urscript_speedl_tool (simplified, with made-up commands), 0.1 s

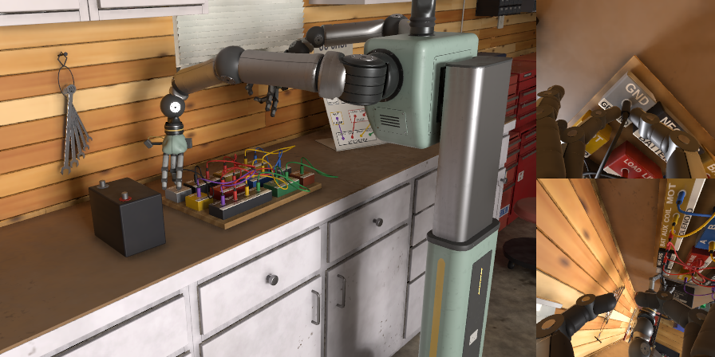R -66 366 1906, -73 66 -18, 56 44 -70, 20, tips 0 -19 129, 23 102 129, 0 18 130, -23 103 129. L -303 568 1622, -1 100 -7, 5 7 100, 10, tips 0 14 144, 23 -79 145, 0 -13 147, -23 -81 144. Base. Camera 658, -1 33 94, 100 2 0

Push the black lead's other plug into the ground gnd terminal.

right: speedl(in_tool([0.000, 0.000, 0.000, 0.00, 0.00, 0.00]), a=5)
right: rq_move(214)
right: set_thumb([0.000, 0.000, 0.000])
right: set_index([0.000, 0.000, 0.000])
right: set_middle([0.000, 0.000, 0.000])
right: set_ring([0.000, 0.000, 0.000])
left: speedl(in_tool([0.043, 0.001, -0.051, -0.08, 0.10, -0.01]), a=5)
left: rq_move(218)
left: set_thumb([0.000, 0.042, 0.001])
left: set_index([0.000, -0.060, -0.035])
left: set_middle([0.000, -0.040, 0.004])
left: set_ring([0.000, -0.063, -0.041])
set_base([0.000, 0.000, 0.00])
